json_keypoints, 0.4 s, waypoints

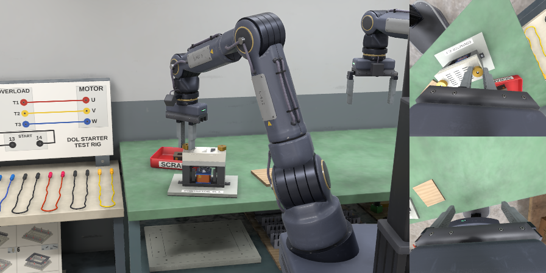R 450 -76 238, 0 0 -100, 0 -100 0, 110. L 369 463 129, 0 0 -100, 57 82 0, 23. Base. Camera -1059 454 577, 96 -3 -29, -3 -100 0
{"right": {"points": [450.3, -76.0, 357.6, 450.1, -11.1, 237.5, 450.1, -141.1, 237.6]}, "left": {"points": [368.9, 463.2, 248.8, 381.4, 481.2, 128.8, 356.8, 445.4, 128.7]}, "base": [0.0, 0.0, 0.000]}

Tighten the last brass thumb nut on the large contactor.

{"right": {"points": [450.1, -76.0, 357.7, 450.0, -11.0, 237.6, 450.0, -141.0, 237.7]}, "left": {"points": [369.0, 464.1, 247.9, 379.1, 464.6, 127.9, 359.1, 463.3, 127.9]}}
